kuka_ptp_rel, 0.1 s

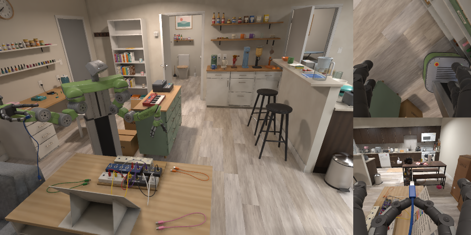R joints 59 75 40 13 138 -130 84, 556 -514 1386, 74 67 -12, 67 -74 0, 126, tips 18 -84 143, 18 82 143, -18 9 145, -18 -9 145. L joints 34 -39 92 65 73 -162 129, 363 384 853, 0 0 -100, 0 -100 0, 126, tips 18 74 147, 18 -74 147, -18 -74 147, -18 74 147. Torso joints 613. Base. Camera 1777 -419 1775, -73 53 -43, 60 80 -4

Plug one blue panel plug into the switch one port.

R: PTP_REL {A1 0.05, A2 1.48, A3 -1.62, A4 0.70, A5 0.19, A6 -0.05, A7 0.59}
L: PTP_REL {A1 0.01, A2 0.10, A3 -0.13, A4 0.11, A5 0.27, A6 -0.28, A7 0.25}
